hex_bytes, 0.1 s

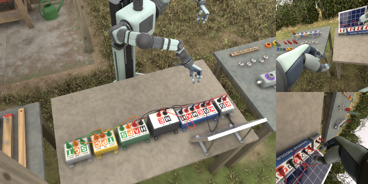R 368 1059 844, 11 64 -76, 92 22 32, 14, tips 13 21 104, 13 58 105, 5 37 62, -9 34 55. L 466 984 1353, -32 84 -44, -82 0 58, 14, tips 13 -21 105, 12 -58 105, 6 -37 63, -8 -34 56. Base. Camera 1238, 0 81 58, 100 0 0

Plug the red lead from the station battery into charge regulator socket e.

80D7FF7EF800800800D28800800800800800800800800800800800800800800800800800800D17800800800800800800800800800800800800800800800
